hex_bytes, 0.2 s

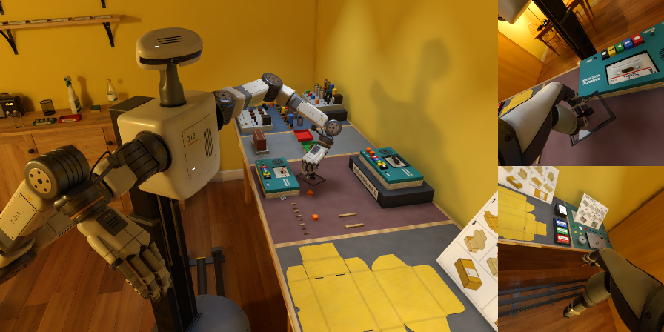R -218 469 474, 0 100 0, 90 0 -44, 96, tips 15 -12 123, 21 106 124, 4 106 125, -13 107 122, -28 104 102. L 227 814 1381, 1 100 0, 85 -1 52, 7, tips 15 -35 124, 24 -58 125, 6 -57 125, -10 -43 56, -22 -42 50. Base. Camera 891, -2 48 88, 100 5 0

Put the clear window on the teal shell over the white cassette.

800800800800800800000800800800800800800800800800800800800800800800A4B70B7D28017F59ABFFF800800800800800800800800800800800800800800800800800800
